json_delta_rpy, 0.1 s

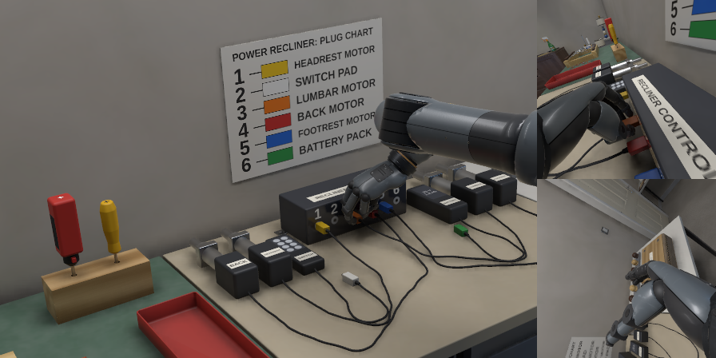R 487 -17 383, 55 83 7, 79 -49 -37, 96, tips 17 -13 122, 29 106 123, 6 107 125, -18 107 121. L 532 600 51, 20 32 -93, 72 -69 -8, 14, tips 15 -32 124, 25 -62 125, 6 -63 125, -14 -43 56. Camera -1032 382 754, 90 23 -36, 23 -97 -7

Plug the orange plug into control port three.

{"right": {"position": {"x": 0.0, "y": -0.1, "z": 0.0}}, "left": {"position": {"x": -0.4, "y": 0.1, "z": -0.1}, "grip": 0.21, "thumb": {"thumb_x": -0.1, "thumb_y": 4.2, "thumb_z": -1.0}, "index": {"index_x": 0.1, "index_y": -3.4, "index_z": -0.9}, "middle": {"middle_x": 0.0, "middle_y": -2.4, "middle_z": -1.0}, "ring": {"ring_x": -0.2, "ring_y": 0.6, "ring_z": 1.7}}}
